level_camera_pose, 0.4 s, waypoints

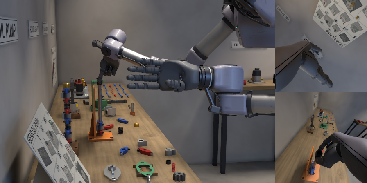R -167 233 1764, -35 94 -2, 4 4 100, 9, tips 16 29 124, 22 62 125, 5 45 62, -12 43 56, -28 41 51. L 28 131 939, -65 -12 -75, 76 -6 -65, 96, tips 15 12 123, 26 -105 124, 5 -106 125, -16 -106 122, -40 -102 103. Base. Camera 504, 0 16 99, 100 0 0
R458558691465594498504504600009t500500500i500500500m500500500r500500500l500500500 L507533485435488425576494435096t500500500i500500500m500500500r500500500l500500500 B500500500

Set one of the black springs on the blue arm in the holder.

R458579691465594498504504600000t502514496i499486495
